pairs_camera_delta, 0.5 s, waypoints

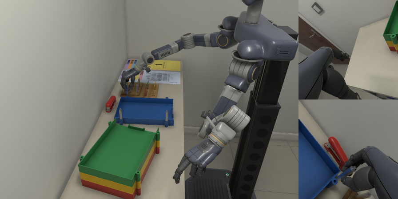R -143 -72 1608, -17 87 47, -93 1 -36, 6, tips 16 36 124, 24 59 126, 6 56 125, -10 43 56, -22 42 50. L 139 250 840, -15 89 44, 86 -10 50, 96, tips 15 12 123, 24 -103 125, 6 -106 125, -10 -40 66, -21 -39 59. Base. Camera 868, 0 -86 -52

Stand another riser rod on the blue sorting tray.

R: position x=+1 y=+5 z=+5 rotation rx=-1.8 ry=-0.1 rz=+0.1 grip=-6 thumb thumb_x=+1 thumb_y=+6 thumb_z=-2 index index_x=-1 index_y=-5 index_z=-2 middle middle_x=+0 middle_y=-2 middle_z=-1 ring ring_x=+0 ring_y=-1 ring_z=+1 little little_x=+0 little_y=+0 little_z=+1 | L: position x=+0 y=+0 z=+0 thumb thumb_x=+0 thumb_y=-1 thumb_z=+1 index index_x=+0 index_y=-3 index_z=-1 middle middle_x=+0 middle_y=+0 middle_z=+0 ring ring_x=+0 ring_y=+0 ring_z=+0 little little_x=+1 little_y=+0 little_z=+1 | base forward=+0 left=+0 turn_left=+0.0
